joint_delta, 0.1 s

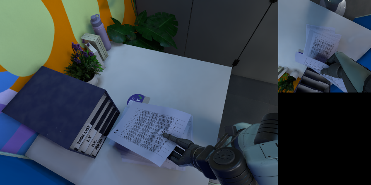R joints 12 -16 52 130 150 -40 78, 361 139 996, 94 -25 -25, -23 9 -97, 0, tips 15 42 126, 21 53 126, 4 51 127, -13 47 122, -28 49 109. Camera 326 274 1569, 30 -40 -86, -91 -39 -13

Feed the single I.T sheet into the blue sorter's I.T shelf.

R433522433409555439375500t501513496i499493498m500495497r500500500l500500500
